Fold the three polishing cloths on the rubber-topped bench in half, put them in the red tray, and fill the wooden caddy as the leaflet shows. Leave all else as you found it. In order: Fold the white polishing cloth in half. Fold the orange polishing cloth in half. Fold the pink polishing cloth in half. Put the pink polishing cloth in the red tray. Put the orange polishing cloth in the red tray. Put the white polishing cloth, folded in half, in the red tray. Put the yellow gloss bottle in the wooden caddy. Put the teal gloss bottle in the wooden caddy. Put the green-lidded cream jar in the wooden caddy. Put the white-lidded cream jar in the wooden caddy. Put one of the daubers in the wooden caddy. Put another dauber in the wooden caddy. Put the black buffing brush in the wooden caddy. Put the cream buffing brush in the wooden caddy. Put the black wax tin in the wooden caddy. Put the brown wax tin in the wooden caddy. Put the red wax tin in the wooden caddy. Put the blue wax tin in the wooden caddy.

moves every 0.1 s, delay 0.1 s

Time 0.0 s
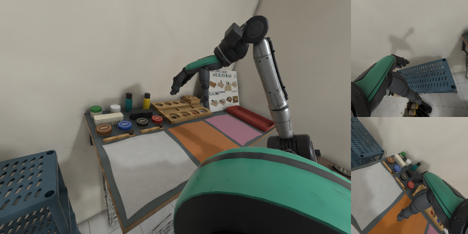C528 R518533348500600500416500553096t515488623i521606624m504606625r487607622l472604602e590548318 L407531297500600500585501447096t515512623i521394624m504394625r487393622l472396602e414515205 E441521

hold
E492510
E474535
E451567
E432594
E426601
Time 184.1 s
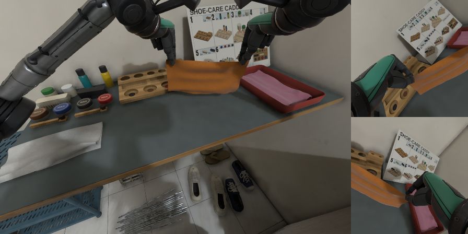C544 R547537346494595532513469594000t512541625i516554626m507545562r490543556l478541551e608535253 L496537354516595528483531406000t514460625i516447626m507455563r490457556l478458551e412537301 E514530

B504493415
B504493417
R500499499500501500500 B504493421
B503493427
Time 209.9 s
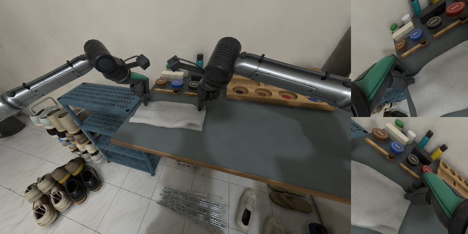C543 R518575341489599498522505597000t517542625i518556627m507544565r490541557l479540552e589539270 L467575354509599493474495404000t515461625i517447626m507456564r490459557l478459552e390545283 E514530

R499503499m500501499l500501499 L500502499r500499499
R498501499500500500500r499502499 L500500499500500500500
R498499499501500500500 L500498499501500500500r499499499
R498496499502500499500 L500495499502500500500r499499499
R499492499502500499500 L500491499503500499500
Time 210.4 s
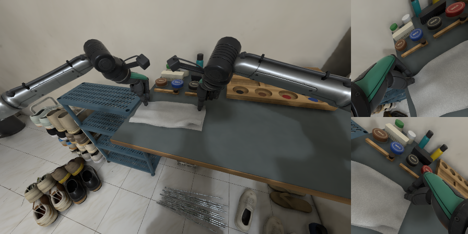C544 R518574341489599499522504597000t517542625i518556627m507545563r490543556l478542551e589539270 L468574353509599493474496404000t515461625i517447626m507455562r490458556l478458551e389544283 E514530

R499489499503500499500 L500489499503500499500r500499500
R500489499503500500500t500519492 L500489500503500499500
R500489499503500500500 L500489500503500499500
R500489500503500499500 L500489500503500499500
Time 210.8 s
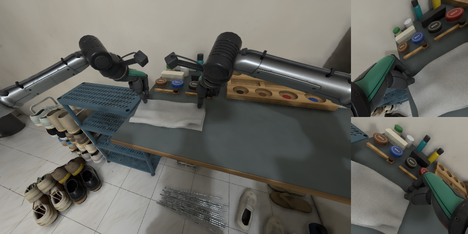C544 R518570341490599502522500597000t517542625i518555627m507545563r490543556l478542551e590537270 L468570353510599497474500403000t515461625i517447626m507455562r490457556l478458551e389544282 E514530

R499487500504500499500 L500488499503500499500
R499486499504500499500 L499486499504500499500
R500485499504500499500 L499485499504500499500
R500487499503500499500 L500486499504500499500
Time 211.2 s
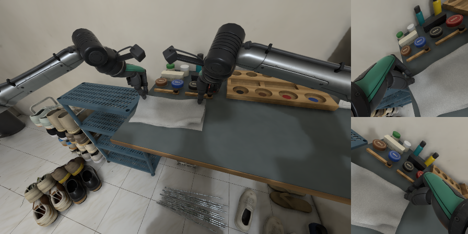C544 R518566341491599507522495597000t517542625i518555627m507545563r490543556l478542551e590536270 L468566353511599501474504404000t515461625i517447626m507455562r490457556l478458551e388543281 E514530

R500490499502500500500e500492500 L500489499
R500493500502500500500 L500493500502500500500
R500496500
hold
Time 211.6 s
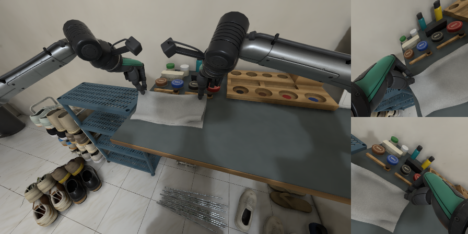C544 R518561341492599511522491597000t517542625i518555627m507545563r490543556l478542551e590533269 L467561353512599506474509404000t515461625i517447626m507455562r490457556l478458551e387542281 E514530

hold
hold
hold
R499501500
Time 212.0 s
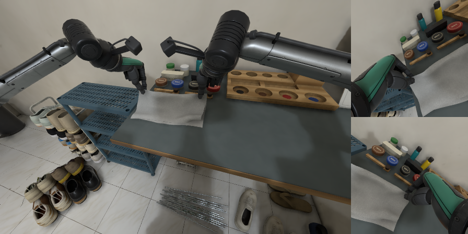C544 R518561340492599511522491597000t517542625i518555627m507545563r490543556l478542551e590533269 L467561353512599506474509404000t515461625i517447626m507455562r490457556l478458551e387542281 E514530

hold
L499500499
hold
hold
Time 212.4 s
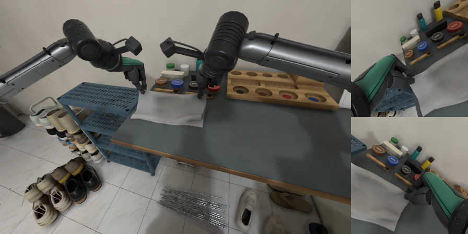C544 R517561341492599511522491597000t517542625i518555627m507545563r490543556l478542551e590533270 L467561353512599506474509404000t515461625i517447626m507455562r490457556l478458551e387542280 E514530

hold
hold
hold
hold
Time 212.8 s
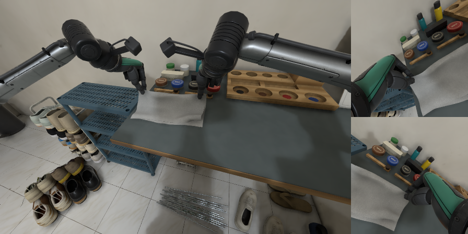C544 R517561340492599511522491597000t517542625i518555627m507545563r490543556l478542551e590533270 L467561353512599506474509404000t515461625i517447626m507455562r490457556l478458551e387542281 E514530

hold
hold
hold
hold
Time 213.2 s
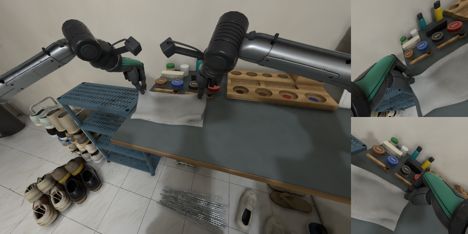C544 R517561341492599511522491597000t517542625i518555627m507545563r490543556l478542551e590533270 L467561353512599506474509404000t515461625i517447626m507455562r490457556l478458551e387542281 E514530

hold
hold
hold
hold
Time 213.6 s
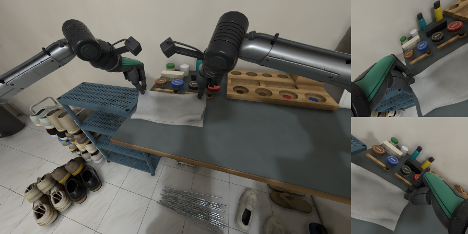C544 R517561341492599511522491597000t517542625i518555627m507545563r490543556l478542551e590533270 L467561353512599506474509404000t515461625i517447626m507455562r490457556l478458551e387542281 E514530

hold
hold
hold
hold
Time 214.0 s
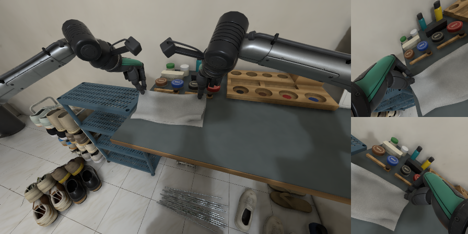C544 R517561341492599511522491597000t517542625i518555627m507545563r490543556l478542551e590533270 L467561353512599506474509404000t515461625i517447626m507455562r490457556l478458551e387542281 E514530

hold
hold
hold
hold
hold
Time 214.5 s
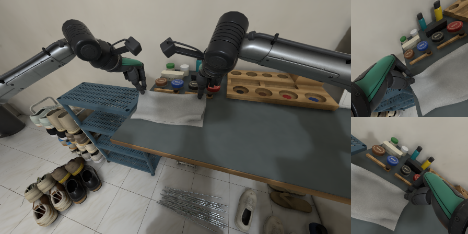C544 R517561341492599511522491597000t517542625i518555627m507545563r490543556l478542551e590533270 L467561353512599506474509404000t515461625i517447626m507455562r490457556l478458551e387542280 E514530

hold
hold
hold
hold
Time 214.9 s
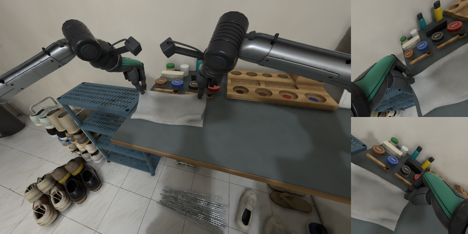C544 R517561341492599511522491597000t517542625i518555627m507545563r490543556l478542551e590533270 L467561353512599506474509404000t515461625i517447626m507455562r490457556l478458551e387542281 E514530

hold
hold
hold
hold
